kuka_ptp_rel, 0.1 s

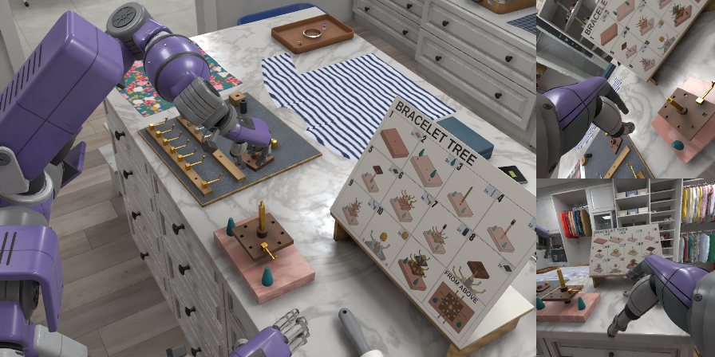R joints 19 64 9 120 -77 34 -173, 474 -220 1041, 20 75 -64, 91 11 41, 96, tips 15 -12 123, 21 106 124, 4 106 125, -13 107 122. L joints 152 39 -108 116 78 -89 77, 496 149 1124, -3 24 -97, -99 -13 0, 10, tips 15 -29 124, 15 -65 126, 7 -43 74, -10 -40 66. Torso joints 428. Base. Camera 388 -826 1904, 11 76 -64, 99 -15 0

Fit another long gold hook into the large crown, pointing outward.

R: PTP_REL {A1 -0.13, A2 -0.07, A3 0.16, A4 -0.03, A5 0.11, A6 0.07, A7 -0.14}
L: PTP_REL {A1 -0.39, A2 7.95, A3 0.72, A4 2.87, A5 -0.65, A6 3.24, A7 -7.33}
L: GRIP(9.9)
